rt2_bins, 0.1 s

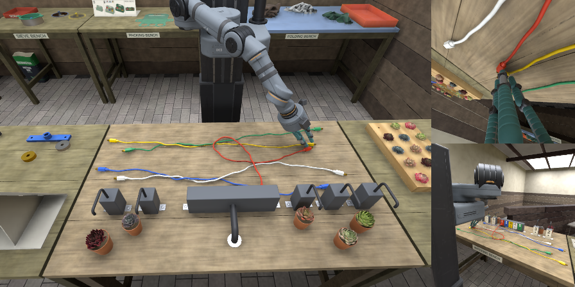R 427 348 32, 1 58 -82, 2 -82 -58, 26. Base. Camera 1082 -66 719, -69 2 -72, 3 100 0

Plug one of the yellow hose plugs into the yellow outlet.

0 128 128 129 128 128 128 153 128 128 128
